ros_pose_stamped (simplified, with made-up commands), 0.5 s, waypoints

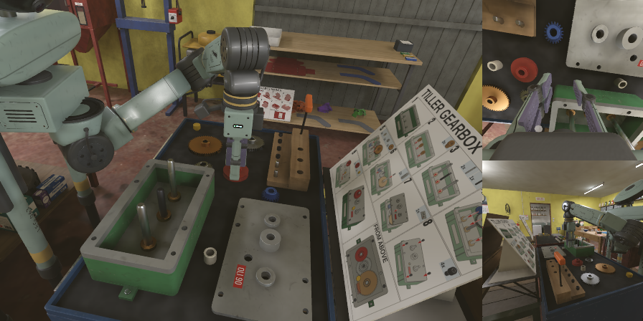R 602 -147 106, -1 0 -100, -10 -99 0, 39. Base. Camera 558 -651 480, 9 81 -58, 100 -7 6
pose: {position: {x: 0.6023, y: -0.1465, z: 0.1062}, orientation: {x: -0.999, y: 0.052, z: 0.006, w: 0.002}}
gripper: {position: 0.0390}
base: {forward: 0.0000, left: 0.0000, turn_left: 0.000}

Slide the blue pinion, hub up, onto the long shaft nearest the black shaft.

pose: {position: {x: 0.6933, y: -0.1374, z: 0.0523}, orientation: {x: -0.992, y: 0.123, z: 0.001, w: 0.002}}
base: {forward: 0.0000, left: 0.0001, turn_left: 0.000}
